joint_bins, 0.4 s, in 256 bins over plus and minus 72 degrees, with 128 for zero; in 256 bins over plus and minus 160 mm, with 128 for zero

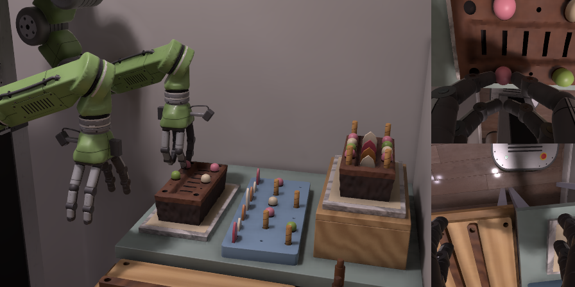R joints -10 -61 88 83 125 142 44, 337 -153 117, 0 0 -100, 0 100 0, 126, tips 18 -74 147, 18 74 147, -18 74 147, -18 -74 147. L joints -9 -51 84 76 54 -140 157, 370 154 101, 0 0 -100, 8 -100 0, 15, tips 18 16 147, 18 -16 146, -18 -8 144, -18 9 144. Torso joints 767. Base. Camera 919 -1035 587, -34 89 -32, 93 36 0

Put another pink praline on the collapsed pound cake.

128 128 128 128 128 128 128 255 128 128 128 128 128 128 128 128 128 128 128 128 128 128 128 128 128 128 128 52 128 138 130 128 117 130 128 122 129 128 134 129 128 128 128 128
